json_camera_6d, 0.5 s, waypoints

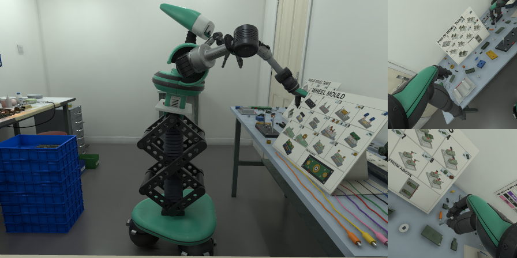R 541 -77 1263, 9 96 26, 100 -7 -6, 1, tips 15 38 124, 24 54 125, 6 54 125, -10 43 56, -22 41 51. L 254 -422 1720, -1 97 26, -97 -8 24, 96, tips 15 12 123, 21 -106 124, 4 -106 125, -13 -107 122, -28 -104 102. Base. Camera 1164, 2 -97 -26
{"right": {"position": [0.541, -0.077, 1.263], "rotation": [0.036, -0.261, 0.965, 0.996, -0.074, -0.057], "gripper": 0.001, "thumb": [0.015, 0.038, 0.124], "index": [0.024, 0.054, 0.125], "middle": [0.006, 0.054, 0.125], "ring": [-0.010, 0.043, 0.056], "little": [-0.022, 0.041, 0.051]}, "left": {"position": [0.254, -0.422, 1.720], "rotation": [-0.249, 0.247, -0.937, -0.968, -0.076, 0.237], "gripper": 0.096, "thumb": [0.015, 0.012, 0.123], "index": [0.021, -0.106, 0.124], "middle": [0.004, -0.106, 0.125], "ring": [-0.013, -0.107, 0.122], "little": [-0.028, -0.104, 0.102]}, "base": [0.000, 0.000, 0.000]}

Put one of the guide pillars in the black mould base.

{"right": {"position": [0.439, -0.103, 1.352], "rotation": [-0.205, -0.259, 0.944, 0.976, -0.131, 0.176], "gripper": 0.000, "thumb": [0.016, 0.046, 0.122], "index": [0.023, 0.049, 0.124], "middle": [0.006, 0.051, 0.124], "ring": [-0.010, 0.043, 0.056], "little": [-0.021, 0.041, 0.051]}, "left": {"position": [0.254, -0.422, 1.720], "rotation": [-0.249, 0.247, -0.936, -0.968, -0.075, 0.237], "gripper": 0.096, "thumb": [0.015, 0.012, 0.123], "index": [0.021, -0.106, 0.124], "middle": [0.004, -0.106, 0.125], "ring": [-0.013, -0.107, 0.122], "little": [-0.028, -0.104, 0.102]}, "base": [0.000, 0.000, 0.000]}
